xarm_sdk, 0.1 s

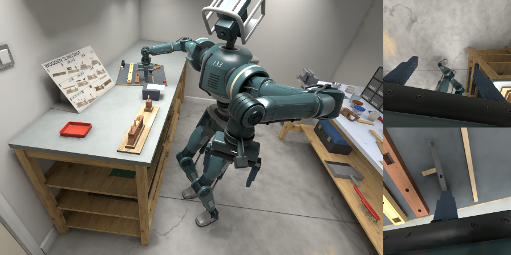R 258 -667 34, 1 1 -100, -95 33 -1, 0. L 353 535 268, -1 0 -100, 71 -71 -1, 110. Base. Camera 643 815 690, -40 -71 -58, -90 43 10
right.set_servo_cartesian([257.9, -666.9, 33.6, -179.5, 0.7, -109.0])
right.set_gripper_position(0)
left.set_servo_cartesian([352.6, 535.3, 267.7, -179.5, 0.2, 45.0])
left.set_gripper_position(850)
base.move(0.0, 0.0, 0.0)

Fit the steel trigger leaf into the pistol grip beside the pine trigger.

right.set_servo_cartesian([259.3, -667.2, 32.6, -179.5, 0.7, -109.0])
right.set_gripper_position(1)
base.move(-0.1, 0.2, 0.0)
